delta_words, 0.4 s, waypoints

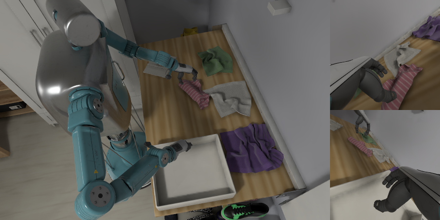R -36 978 395, -1 99 10, 82 -5 58, 50, tips 15 14 124, 21 79 125, 4 80 125. L 27 999 833, 11 99 -6, -97 9 -24, 55, tips 15 -12 124, 21 -82 125, 4 -82 125. Base. Camera 1915, -9 84 54, 99 11 0

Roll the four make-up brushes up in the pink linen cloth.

R right 0 open 1t500500500i500501500m500500500 L right 19 down 37 away 35 ccw 15 tipleft 5 open 6t500505500i500496500m500496500 B500500500
